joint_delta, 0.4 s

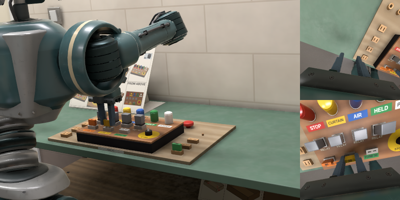R joints 97 5 -111 100 -87 69 -87, 363 45 85, 0 0 -100, 0 -100 0, 29. L joints 70 76 -67 116 87 -96 49, 384 351 164, 0 0 -100, 18 -98 0, 38. Torso joints 374. Base. Camera -730 -902 530, 79 55 -26, 55 -83 -9

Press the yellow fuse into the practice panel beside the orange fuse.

R485496488490487490498494 L500498500497500499499500 B500500500
